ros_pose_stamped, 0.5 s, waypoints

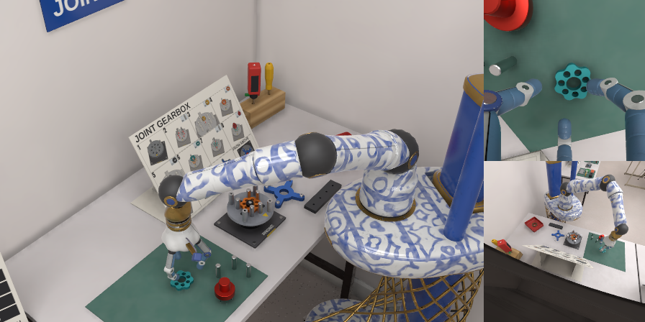R 616 55 54, -2 -1 -100, 98 -20 -2, 60, tips 0 -38 147, 33 19 147, -33 19 147. Base. Camera 663 1025 1148, -16 -77 -62, -98 20 0
pose: {position: {x: 0.6158, y: 0.0553, z: 0.0537}, orientation: {x: -0.775, y: -0.632, z: 0.010, w: 0.004}}
gripper: {position: 0.0599}
thumb: {thumb_x: 0.0000, thumb_y: -0.0381, thumb_z: 0.1469}
index: {index_x: 0.0327, index_y: 0.0188, index_z: 0.1471}
middle: {middle_x: -0.0328, middle_y: 0.0192, middle_z: 0.1470}
base: {forward: 0.0000, left: 0.0000, turn_left: 0.000}

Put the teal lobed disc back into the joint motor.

pose: {position: {x: 0.6252, y: 0.0615, z: 0.0337}, orientation: {x: -0.775, y: -0.632, z: 0.003, w: 0.002}}
gripper: {position: 0.0600}
thumb: {thumb_x: 0.0000, thumb_y: -0.0382, thumb_z: 0.1469}
index: {index_x: 0.0328, index_y: 0.0188, index_z: 0.1470}
middle: {middle_x: -0.0329, middle_y: 0.0193, middle_z: 0.1470}
base: {forward: 0.0000, left: -0.0002, turn_left: 0.001}
